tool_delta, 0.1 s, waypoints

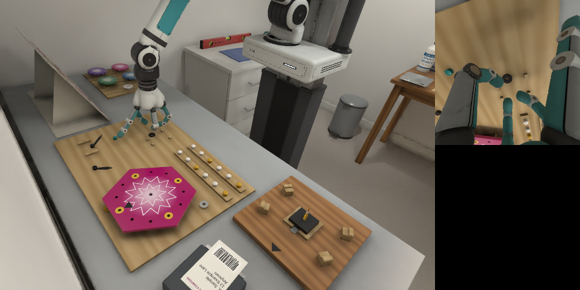R -192 530 786, 1 100 0, 88 -1 -47, 33, tips 0 -25 133, 113 -37 129, 14 20 133, -14 20 132, -111 -36 131. Base. Camera 1378, 5 60 80, 100 -8 0

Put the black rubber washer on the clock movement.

R499498504501500498501t500500500i501500500m500500500r500500500l498499498 B500500500
